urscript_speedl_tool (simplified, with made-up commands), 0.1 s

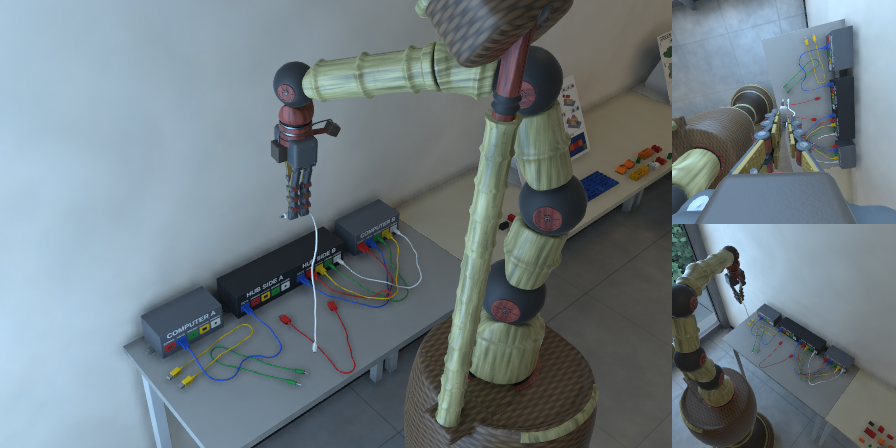R -61 864 1188, -1 100 0, -51 -1 86, 10. Base. Camera 1423, 2 61 79, 100 -3 0

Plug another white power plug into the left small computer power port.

speedl(in_tool([-0.243, 0.016, -0.003, 0.02, -0.03, -0.26]), a=5)
rq_move(243)
set_base([0.000, 0.000, 0.00])
